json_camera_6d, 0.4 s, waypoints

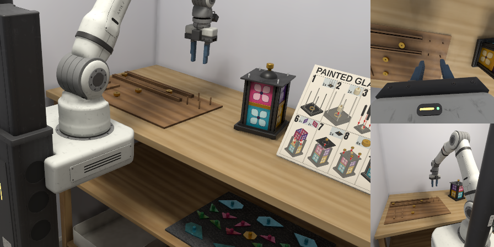R 52 -238 1698, -6 92 38, 87 23 -43, 39. Base. Camera 626, 6 -92 -39
{"arm": {"position": [0.052, -0.238, 1.698], "rotation": [0.491, -0.306, 0.816, 0.869, 0.235, -0.435], "gripper": 0.039}, "base": [0.000, 0.000, 0.000]}

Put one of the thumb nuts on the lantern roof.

{"arm": {"position": [-0.056, -0.188, 1.812], "rotation": [0.499, -0.313, 0.808, 0.865, 0.242, -0.440], "gripper": 0.039}, "base": [0.000, 0.000, 0.000]}
